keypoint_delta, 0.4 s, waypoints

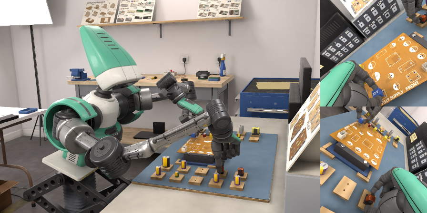R 173 394 965, 1 100 3, 38 -3 93, 14, tips 15 26 124, 15 66 125, 6 43 74, -10 40 66, -22 39 60. L 119 362 1233, 3 100 -1, -94 3 34, 5, tips 15 -32 124, 16 -58 126, 7 -45 63, -10 -43 56, -22 -42 51. Base. Camera 1282, -1 20 98, 100 3 0

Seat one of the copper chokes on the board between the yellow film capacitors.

R500501500503500508496501491t500505500i500493500m500500500r500500500l500500500 L501505499503500500494501503t501490497i502512496r500500500l500500500
